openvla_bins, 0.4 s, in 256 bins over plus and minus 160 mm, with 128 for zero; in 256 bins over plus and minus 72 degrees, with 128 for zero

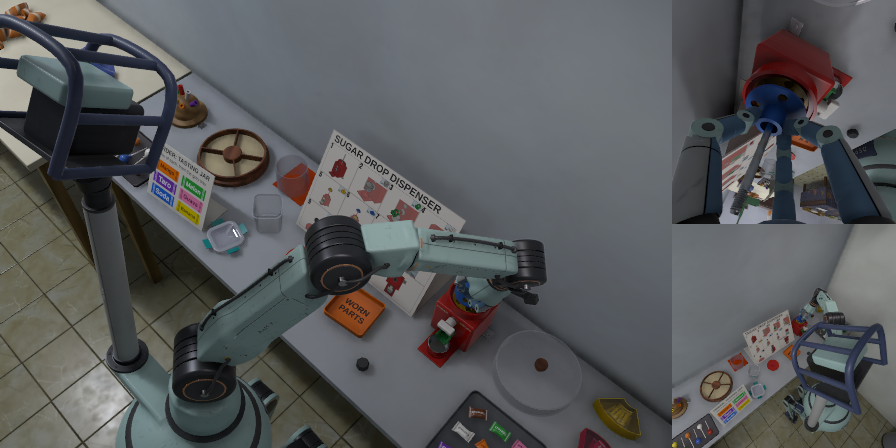R 290 149 1323, -19 31 93, -78 53 -34, 16, tips 0 -37 148, 6 3 145, -4 2 144. Base. Camera 1324, 1 -60 -80

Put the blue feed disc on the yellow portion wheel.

127 133 134 131 126 129 2 128 128 128 128 128 128 128 128 128 128 128 128
